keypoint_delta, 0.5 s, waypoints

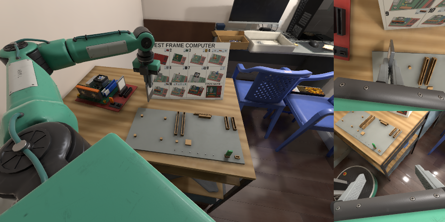R 475 286 107, -39 73 56, 80 -4 60, 110. L -87 424 567, 1 100 0, 96 -1 -26, 6. Base. Head 40 47. Camera 572, 0 73 68, 100 0 0

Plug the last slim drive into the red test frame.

R500500500 L381503576492501502503501501 B500500500
